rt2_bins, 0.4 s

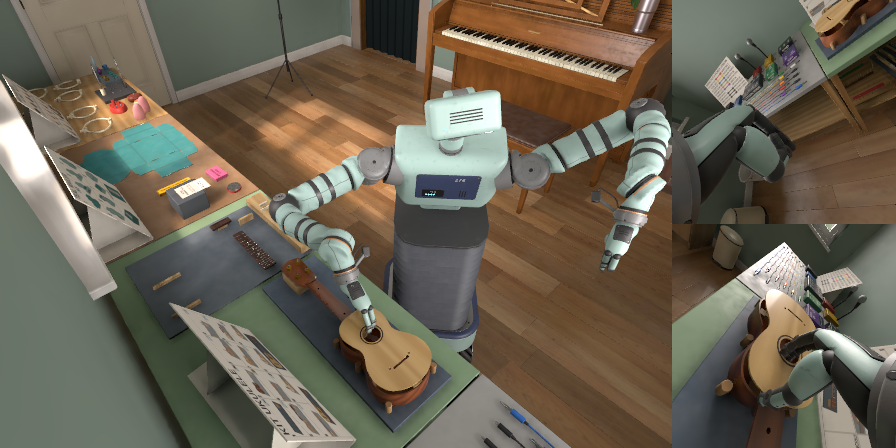R 604 -212 97, 0 3 -100, 84 54 1, 55, tips 13 4 105, 20 70 105, 5 74 105. L 472 354 202, 0 0 -100, -94 35 0, 0, tips 18 -37 68, 15 -41 105, 5 -37 62. Base. Camera 1260 -121 1003, -73 -16 -66, -15 99 -7

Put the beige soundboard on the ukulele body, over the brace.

0 128 127 120 128 128 130 127 128 128 128 128 128 128 128 128 128 128 128 128 128 128 128 255 128 128 128 128 128 128 128 128 128 128 128 128
